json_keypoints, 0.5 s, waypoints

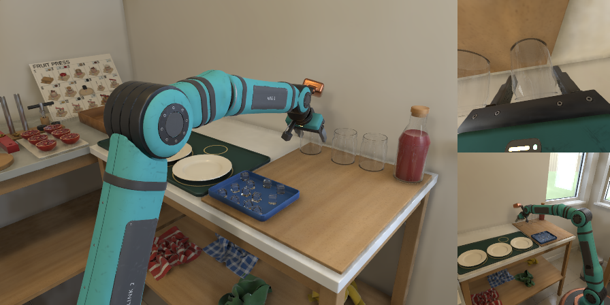R 993 14 67, 67 0 -74, -1 100 0, 76. Camera -60 -451 500, 72 57 -40, 61 -79 -4
{"arm": {"points": [912.8, 13.9, 156.3, 993.4, -33.6, 67.2, 992.7, 62.2, 67.0]}}

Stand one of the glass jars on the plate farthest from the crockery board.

{"arm": {"points": [849.3, 57.4, 201.1, 929.8, 14.9, 112.0, 929.2, 100.6, 111.8]}}
